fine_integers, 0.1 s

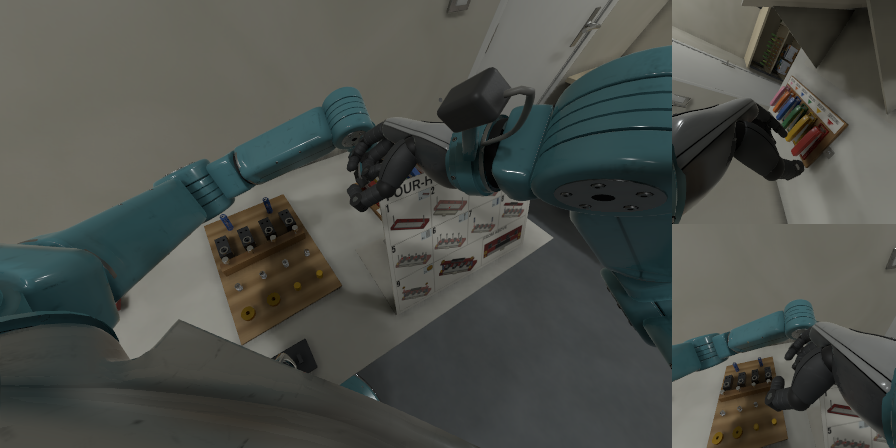R 365 81 330, -23 66 -71, 95 32 0, 19, tips 17 23 106, 17 71 108, 7 43 74. L 590 87 162, 22 25 -94, -75 67 0, 28, tips 15 -17 124, 16 -76 125, 6 -44 74. Base. Camera 153 24 534, 56 20 -80, 33 -94 0
36477,8113,33009,-14247,-19875,-5802,1884,1720,2312,10642,1698,7052,10767,656,4340,7418,59049,8734,16174,-11537,25748,2031,2831,1539,-1671,12414,1556,-7618,12486,637,-4386,7416,0,0,0

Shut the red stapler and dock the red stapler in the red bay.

done
